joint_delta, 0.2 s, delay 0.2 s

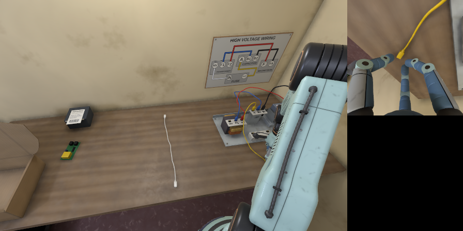R joints 67 42 106 -8 33 24, 120 -464 47, -19 -3 -98, 11 -99 1, 19, tips 0 -36 147, 7 4 147, -7 4 147. Torso joints 289. Base. Head -33 45. Camera 39 166 742, 59 -39 -71, -55 -83 0

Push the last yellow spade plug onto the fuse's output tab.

R492539490481475532499t500500500i500500500m501500500 B500500500 E500500
